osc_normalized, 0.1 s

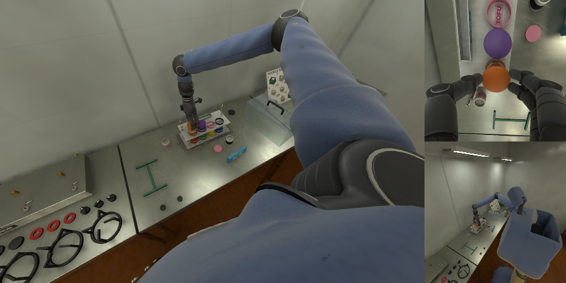R 776 -274 200, 0 0 -100, -100 2 0, 50, tips 0 -36 176, 15 35 178, -15 37 178. Base. Head -30 52. Camera 124 -45 887, 53 -31 -79, -50 -86 0

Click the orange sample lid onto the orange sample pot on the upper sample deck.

[0.004, -0.004, -0.038, 0.000, 0.000, 0.000, 0.55, 0.000, 0.000, 0.000, 0.000, 0.000, 0.000, 0.000, 0.000, 0.000, 0.000, 0.000, 0.000, 0.000, 0.000]
